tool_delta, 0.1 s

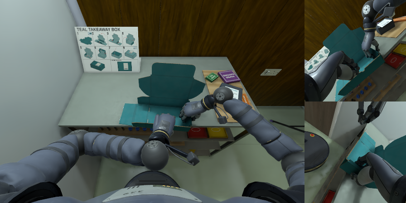R 194 598 309, 4 100 0, -100 4 3, 13, tips 16 36 122, 21 65 125, 4 64 125, -13 63 121, -28 64 109. L 69 498 224, 9 95 29, -29 31 -91, 0, tips 14 -43 124, 22 -52 126, 4 -53 125, -12 -51 122, -28 -53 109. Base. Head 0 54. Camera 1438, 0 81 59, 100 0 0

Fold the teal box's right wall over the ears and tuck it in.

R500496500496500501487t503530485i499479492m501488495r501492497l500498500 L500500500500500500501t501497499i500503499m500500499r500500500l500500500 B500500500
